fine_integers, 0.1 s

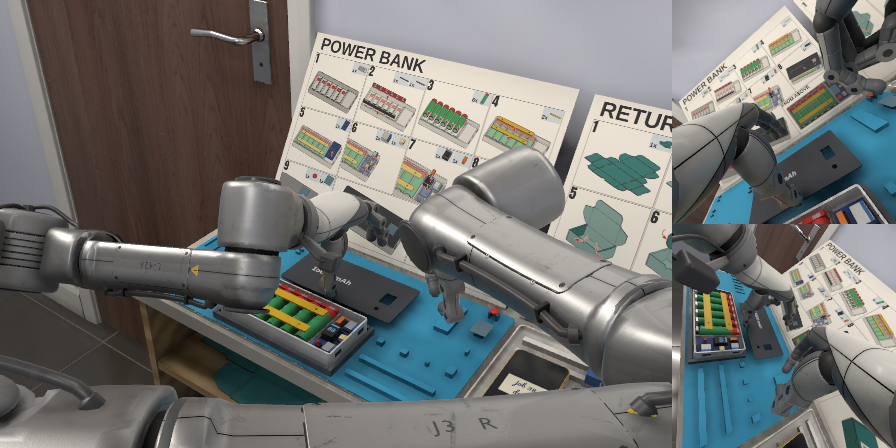R 652 -173 82, 0 0 -100, 67 74 0, 9, tips 17 33 122, 18 69 123, 7 47 80, -11 43 71. L 688 -22 52, 34 2 -94, -94 -5 -34, 88, tips 10 1 134, 25 -103 136, 7 -104 135, -11 -43 72. Base. Camera 65 -489 604, 66 53 -53, 63 -78 0
65171,-17348,8208,-11224,-29331,-66,869,1675,3285,12232,1805,6851,12348,675,4698,7965,-1073,4338,7096,68764,-2164,5151,-20841,19754,-3430,8814,1015,104,13381,2538,-10280,13554,664,-10379,13518,-1061,-4338,7176,0,0,0

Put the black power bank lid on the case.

65170,-17338,8207,-11223,-29332,-60,913,1694,3195,12314,1790,6810,12331,668,4742,7919,-1072,4303,7041,68801,-2187,4893,-20835,19757,-3439,8821,1004,71,13383,2538,-10284,13551,664,-10361,13517,-1110,-4338,7162,1,6,5
